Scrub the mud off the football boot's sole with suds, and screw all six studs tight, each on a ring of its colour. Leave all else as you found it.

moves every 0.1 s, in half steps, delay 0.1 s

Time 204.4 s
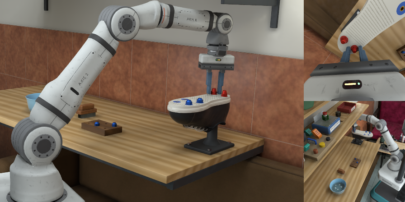C512 R557574640500600500405500468026e478516592

R499500498500386500500
R500500500502386499500
R500500500502392499474
R500498500500422500500
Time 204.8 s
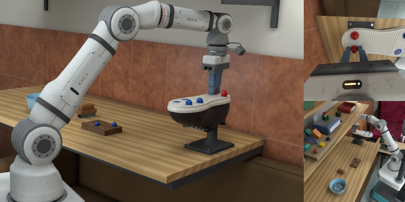C512 R557574640500600500459500409026e478515591

hold
R500500500500528500500
R500500500500580500500
R500500500500604500500
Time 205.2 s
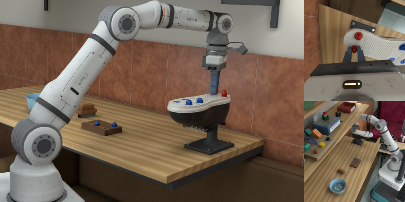C512 R557574640500600500449500414016e478516592

R500500500500608500500
R500500500500608500500
R500500500500610500500
R500500500498610501500
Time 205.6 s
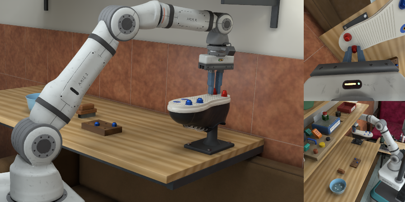C512 R557574640500600500403500476016e478515591

R500500500498610501500
R500500500500608500500
R500500500500608500500
R500500500500608500500
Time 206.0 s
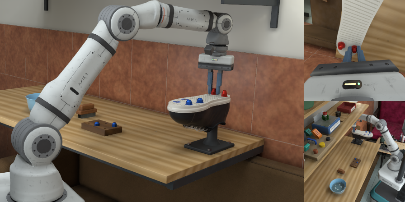C512 R557574640500600500415500552016e478515591

R500500500500610500500
R500500500500610500500
R500500500500608500500
R500500500500608500500
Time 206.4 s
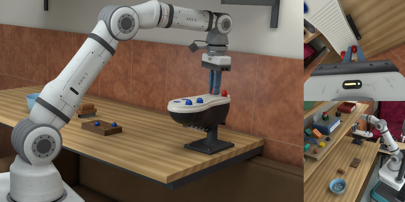C512 R557574640500600500478500597016e477515591

R500500500500610500500
R500500500500610500500
R500500500500606500500
R500500500500590500500
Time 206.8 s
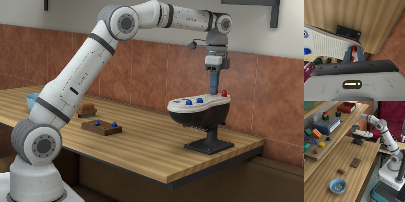C512 R557574640500600500553499585016e477515591

R500500500500574500500
R500500500500564500500
R500500500500556500500
R500500500500536500500
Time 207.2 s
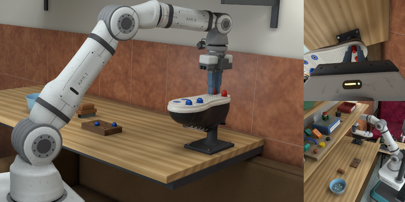C512 R557574640501600500586500551017e477515591

hold
hold
hold
R500500500500500500512
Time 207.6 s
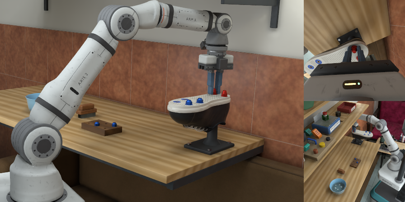C512 R557574640500600500589500545017e477515591

R500496500500498500500
R499478503504490492500
R495460504508480487500
R476462510512476479500
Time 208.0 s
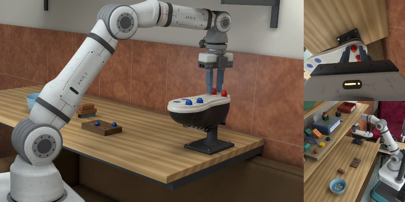C512 R557570640505600503585494552029e474513590

R457480516515476474500
R444492523516476472500
R444496521518478471500
R446502522518478471500
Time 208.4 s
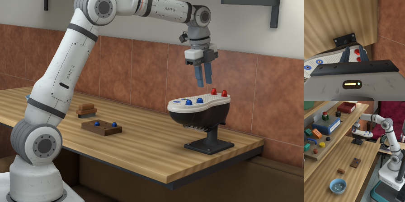C512 R547567645523596516572472564029e457503582

R444502523518478471500
R444506523516478472500
R446512522516478473500
R446516522513474475500
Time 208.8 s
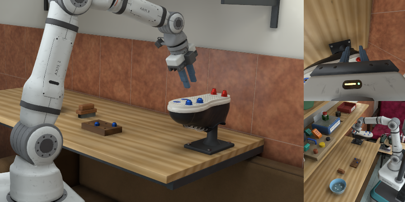C512 R535569650539586532552451569029e443497573

R446520520506472475500
R445522518499468479500
R445524518494466483500
R444526516489464487500
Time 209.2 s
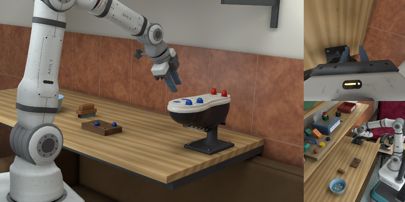C512 R524574654544580542527444578029e435496568

R442526517487464487500
R442526517485464488500
R442526517486464490500
R442528517488464489500
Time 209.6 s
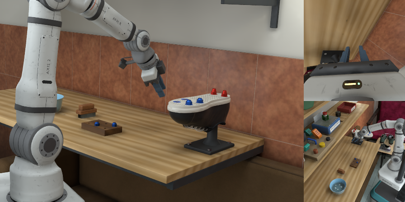C512 R511579658539580545500451587029e432495567

R442526515488464489500
R442526515486464490500
R442528515483466493500
R439530514479468501500
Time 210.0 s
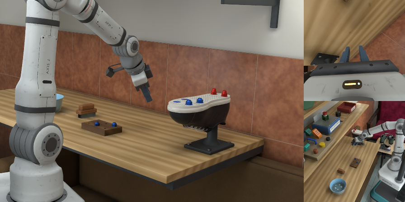C512 R499585661533582546474461589029e431495567

R439530512475470506500
R441528511472474511500
R440530509471478514500
R440530509469480515500
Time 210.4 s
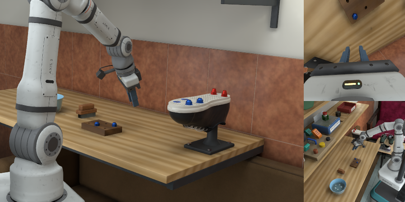C512 R486591664520592534459477588029e433496572

R440532509468478513500
R446538508468478513500
R454544502468478513500
R468550500468478513500
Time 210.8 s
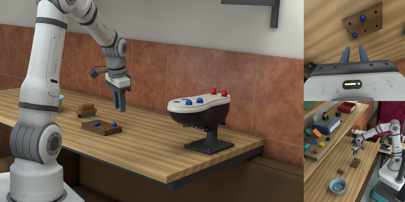C512 R475599665507599513447492584029e437498583

R480550498472476511500
R491538497482474508500
R495522497493474504500
R498508501500482500500
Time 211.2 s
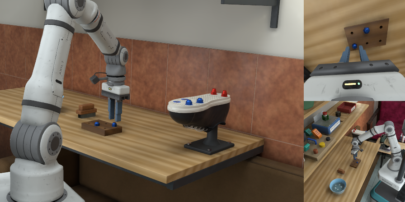C512 R472607665500600500432500573029e440501592

R500504500500492500500
hold
hold
hold
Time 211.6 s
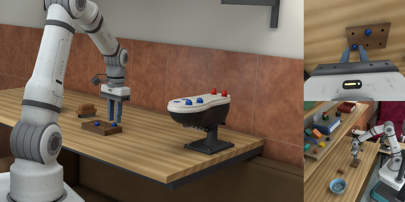C512 R472608665500600500429500571029e440502592

R501512502
R501522502
R500522500
R500512500
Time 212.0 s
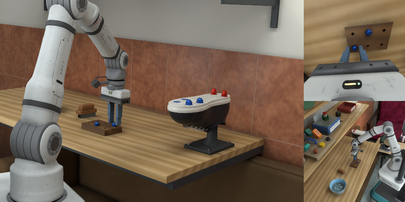C512 R472611665500600500429500571029e441502594

R500506500
hold
hold
R499500498502500499471
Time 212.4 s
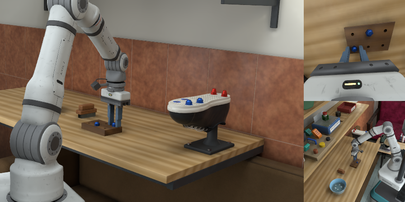C512 R472612665500600500429500571029e441502594

hold
R500500500500500500500
hold
hold
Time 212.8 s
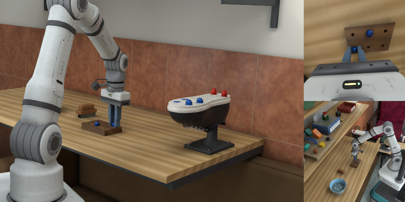C512 R472612665500600500429500571016e441502594

hold
hold
hold
R501474502509492495500
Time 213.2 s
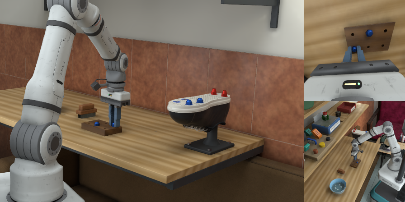C512 R472612665500600500429500571016e441502594

R503450503518484492500
R504432501525480487500
R512434498527482487500
R522438489528482482500
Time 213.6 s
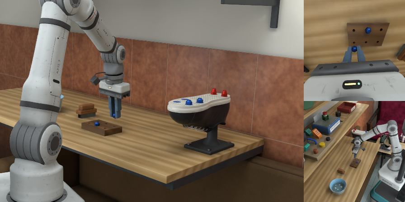C512 R474600666507598517421495561016e436498581

R532446475527482480500
R539454466526484477500
R544460462523486473500
R545464458520484472500
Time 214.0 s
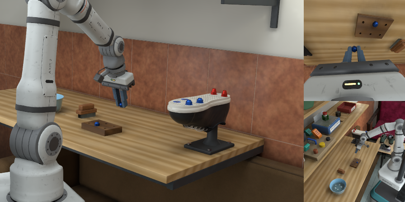C512 R481590659520591536414499550016e429495565

R545466458516482472500
R546466455507480470500
R544466456499478471500
R544468454491476473500
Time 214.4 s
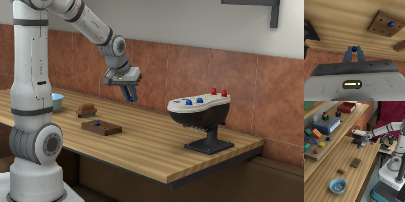C512 R490583650532583546408515537016e423495554

R543468452487476475500
R543468452484476476500
R542468450482476477500
R542468450479476480500
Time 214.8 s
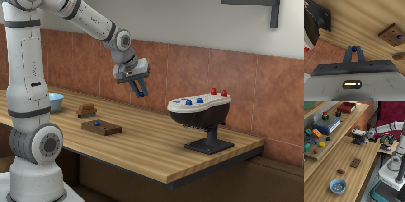C512 R499576639538582543408534517016e418496550

R542470450475476483500
R542472448472478492500
R541474446468480500500
R539478445467484509500
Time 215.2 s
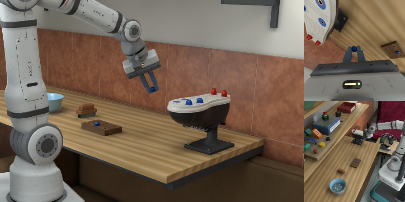C512 R508570628537587533409541494016e417496551

R539484445466486513500
R540490442468486517500
R540494442471484520500
R539498441474482523500
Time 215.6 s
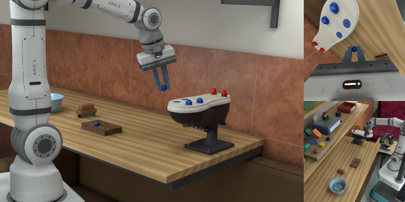C512 R516567616523596515406526476016e425495558

R538502443477482525500
R534508449479482526500
R528514457481482525500
R516516473489480516500
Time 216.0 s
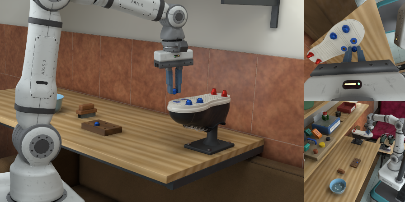C512 R523569605503600502408503461016e438496565

R507516489496480506500
R499508498498484501500
R500504500
hold
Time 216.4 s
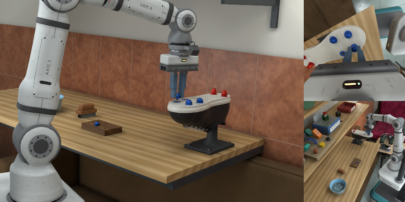C512 R524571603499600500413499451016e440496566

hold
hold
R500504500
R500508500
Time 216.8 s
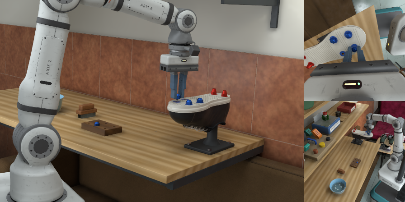C512 R524571603500600500413499451016e440496566

R500510500
R500512500500506500500
R500508500500542500500
R500508500500582500500
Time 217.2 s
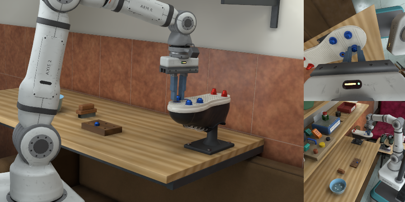C512 R524573603500600500408500462016e441496566

R500508500500604500500
R498508501500608500500
R498508501499610503500
R498508501501610502500
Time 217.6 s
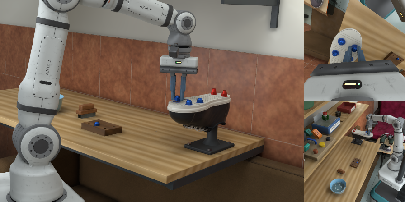C512 R523573603500600500407500536016e441496566

R502504499500608500500
R499502498500608500500
R499502498500608500500
R499502498500608500500
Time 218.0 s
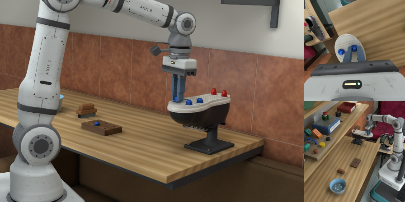C512 R524573603500600500460500591016e440496566

R500502500500608500500
R500502500501608502500
R500502500501608502500
R500502500500608500500
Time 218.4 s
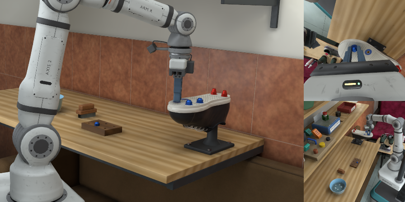C512 R524573603500600500536500593016e441496566

R500502500500608500500
R500502500500608500500
R500502500498608501500
R500502500498608501500
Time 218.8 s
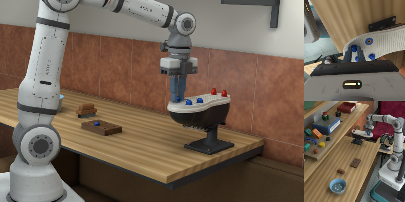C512 R524573603500600500591500541016e441496566

R501502502500608500500
R501502502500608500500
R501502502500608500500
R501502502500606500500
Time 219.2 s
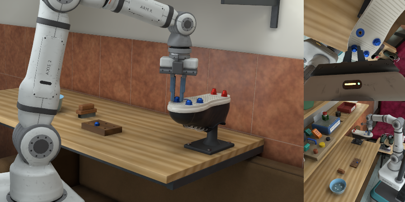C512 R523573603500600500594500465016e441496566

R501502502500590500500
R503502501500570500500
R503502501500540500500
R503502501500516500500
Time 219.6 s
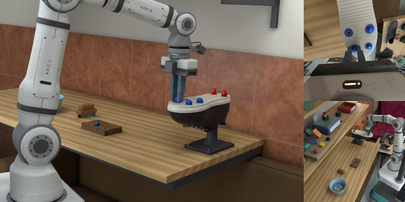C512 R523573603500600500565500424016e441496566

hold
hold
R502500499500484500510
R502500499500462500500
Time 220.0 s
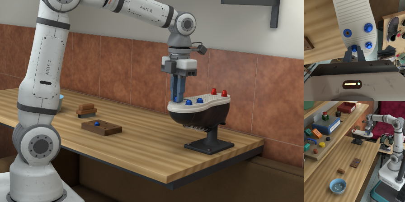C512 R523573603500600500566500425016e441496566

R502500499500430500500
R500500500500402500500
R498498501500388500500
R500498500502384499500
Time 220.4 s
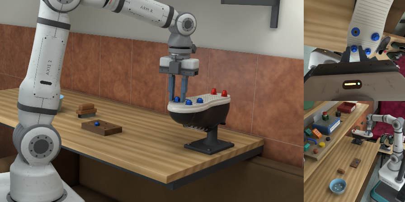C512 R523574603500600500598500479026e441496566

R500498500502384499500
R500500500500386500500
R500500500500386500500
R500500500500386500500
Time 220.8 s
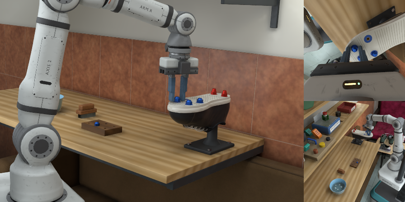C512 R523573603500600500581500559026e440496566

R500500500500386500500
R500500500500386500500
R500500500500386500500
R500500500500384500500
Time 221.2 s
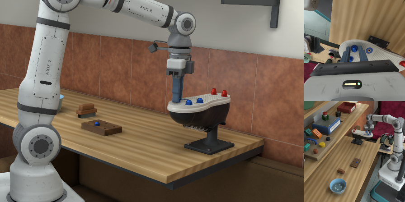C512 R523574603500600500511500599026e440496566

R500498500500384500500
R500500500501386502500
R500500500501386502500
R500500500500386500500
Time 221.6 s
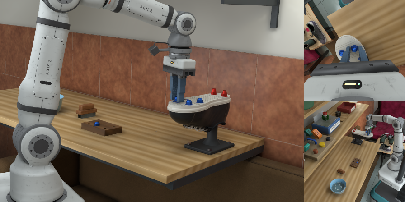C512 R523573603500600500433500575026e441496566

R500500500502386499500
R500500500502386499500
R500500500500386500500
R500498500500384500500
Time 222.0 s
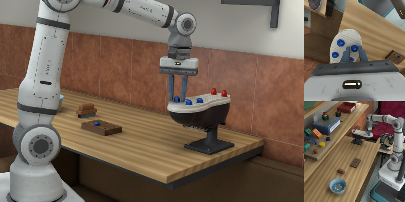C512 R523574603500600500400500501026e441496566

R500498500500384500500
R500500500500386500500
R500500500500386500500
R500500500502392499474
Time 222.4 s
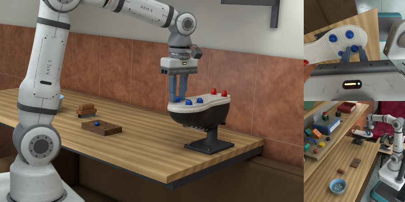C512 R524573603500600500432499426026e441496566

R499500498502424499500
R499500498500466500500
R500500500500530500500
R500500500500582500500
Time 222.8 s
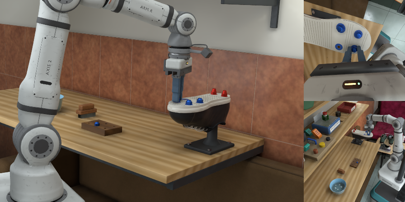C512 R524573603500600500453500412016e441496566

R500500500500608500500
R500500500498614501500
R500500500498616501500
R500500500500614500500
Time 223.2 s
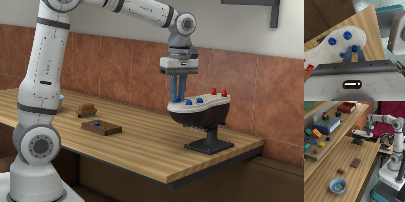C512 R523573603500600500404500473016e441496566

R500500500500614500500
R500500500500614500500
R500500500500614500500
R500500500500614500500
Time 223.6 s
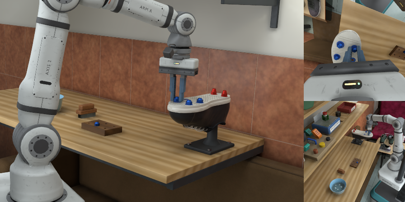C512 R523573603500600500415500553016e440496566

R500500500498614501500
R500500500500614500500
R500500500500614500500
R500500500500614500500
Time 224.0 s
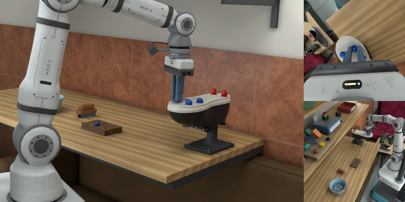C512 R523574603500600500482500598016e440496566

R502500499500614500500
R502500499500614500500
R502500499500616500500
R502500499500616500500
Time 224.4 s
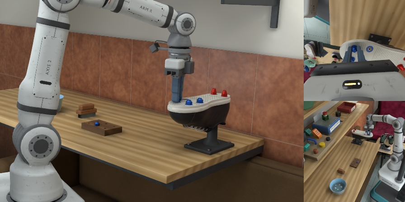C512 R523574603500600500561500579016e440496566

R501500497500614500500
R501500497500614500500
R499500498500614500500
R499500498498614501500
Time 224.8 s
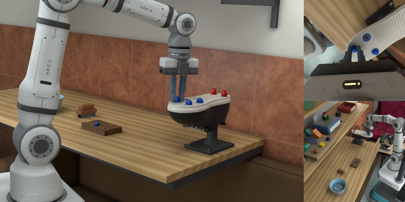C512 R523574603500600500600500508016e440496566

R499500498498614501500
R499500498500612500500
R499500498500596500500
R499500498498574501500
